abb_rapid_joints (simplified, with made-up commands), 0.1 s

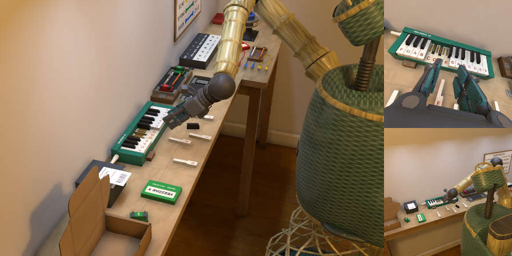R joints 127 26 66 132 65 78 114, 638 14 98, 73 -5 -69, -7 -100 0, 36. Torso joints 472. Camera 240 1367 973, 20 -82 -54, -97 -25 3
MoveAbsJ [127.2,25.6,65.8,131.6,65.1,77.8,113.7], v10, fine, tool0;
g_MoveTo 36.0;
Set_torso [471.6];

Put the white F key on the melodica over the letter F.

MoveAbsJ [127.9,23.5,67.0,135.3,67.4,81.1,119.8], v300, fine, tool0;
